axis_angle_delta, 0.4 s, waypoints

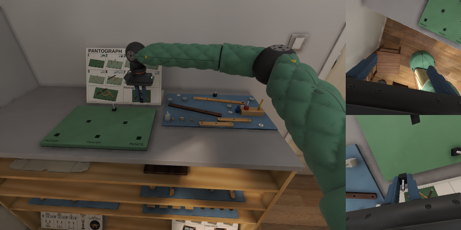R 853 66 89, -1 0 -100, 22 98 0, 17. L 548 543 485, 0 0 -100, 0 -100 0, 110. Base. Head -6 34. Camera 149 -5 466, 82 -10 -57, -11 -99 0

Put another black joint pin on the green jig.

right position: -4.0 14.9 0.0; rotation: 0.00 -0.15 0.99 1.7; gripper: 0.0
left position: 0.0 0.0 0.0
base: 0.0 0.0 0.0
